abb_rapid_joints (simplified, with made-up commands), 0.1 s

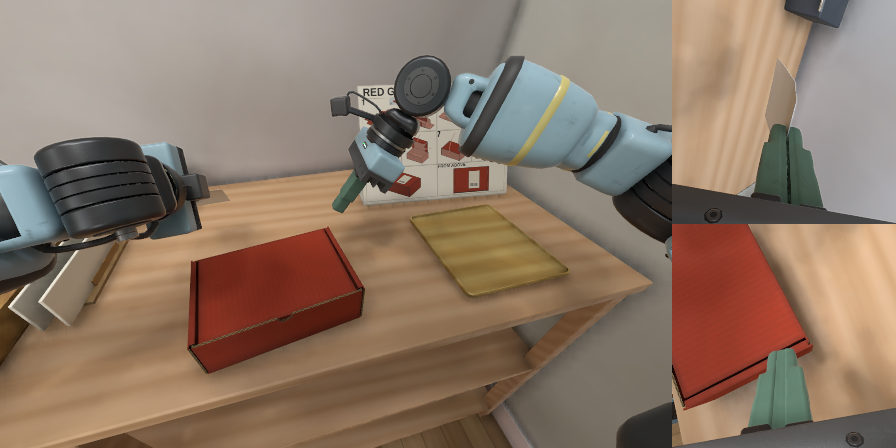R joints 128 40 -83 89 113 -74 -33, 575 -121 1001, 7 52 -85, 99 -13 0, 0. L joints 129 34 -88 113 -138 80 -7, 627 114 1028, 84 -3 -54, 54 4 84, 0. Torso joints 347. Base. Head -14 39. Camera 217 -21 1259, 75 -19 -63, -25 -97 0
T_ROB_R: MoveAbsJ [128.2,39.9,-83.3,89.3,112.5,-74.2,-32.9], v10, fine, tool0;
T_ROB_R: g_MoveTo 0.0;
T_ROB_L: MoveAbsJ [129.1,34.4,-88.2,112.8,-137.5,80.4,-6.5], v10, fine, tool0;
T_ROB_L: g_MoveTo 0.0;
Set_torso [347.1];
Set_base [0.0,0.0,0.0];
Set_head [-14.4,39.1];

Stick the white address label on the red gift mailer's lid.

T_ROB_R: g_MoveTo 0.1;
T_ROB_L: MoveAbsJ [129.9,28.2,-87.3,118.1,-137.0,90.5,1.0], v400, fine, tool0;
